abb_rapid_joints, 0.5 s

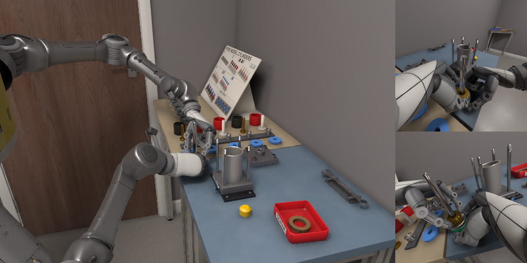R joints 27 22 -55 109 -10 -59 118, 619 51 16, 31 75 -58, 92 -38 0, 27, tips 14 20 134, 17 78 136, 7 48 68, -11 47 60. L joints 72 54 -82 101 114 -28 13, 622 57 47, -40 -47 -79, -76 65 0, 17, tips 15 -26 134, 16 -71 135, 7 -48 68, -11 -45 61. Torso joints 654. Base. Camera 444 -740 500, 21 89 -42, 97 -24 -2
T_ROB_R: MoveAbsJ [27.3,21.5,-55.0,109.1,-10.3,-59.0,118.3], vmax, fine, tool0;
T_ROB_R: g_MoveTo 26.5;
T_ROB_R: Set_thumb [13.6,20.3,133.8];
T_ROB_R: Set_index [17.0,77.7,135.5];
T_ROB_R: Set_middle [7.2,48.4,67.5];
T_ROB_R: Set_ring [-10.6,46.8,60.3];
T_ROB_L: MoveAbsJ [71.9,54.4,-82.1,100.7,114.0,-28.0,13.0], vmax, fine, tool0;
T_ROB_L: g_MoveTo 16.8;
T_ROB_L: Set_thumb [14.6,-26.4,133.9];
T_ROB_L: Set_index [16.2,-71.0,134.7];
T_ROB_L: Set_middle [6.8,-47.9,68.3];
T_ROB_L: Set_ring [-10.7,-45.4,61.0];
Set_torso [653.8];
Set_base [0.0,0.0,0.0];

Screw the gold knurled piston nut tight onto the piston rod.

T_ROB_R: MoveAbsJ [27.4,21.6,-55.0,109.4,-10.3,-59.3,118.2], vmax, fine, tool0;
T_ROB_R: g_MoveTo 11.3;
T_ROB_R: Set_thumb [16.6,46.1,127.8];
T_ROB_R: Set_index [19.9,51.7,127.7];
T_ROB_R: Set_middle [7.2,48.4,67.4];
T_ROB_R: Set_ring [-10.6,46.9,60.3];
T_ROB_L: MoveAbsJ [69.5,43.5,-68.7,79.9,128.3,-60.3,-18.5], vmax, fine, tool0;
T_ROB_L: g_MoveTo 1.8;
T_ROB_L: Set_thumb [14.6,-40.4,130.9];
T_ROB_L: Set_index [17.6,-61.6,132.4];
T_ROB_L: Set_middle [6.8,-47.9,68.2];
T_ROB_L: Set_ring [-10.7,-46.6,60.5];
Set_torso [651.0];
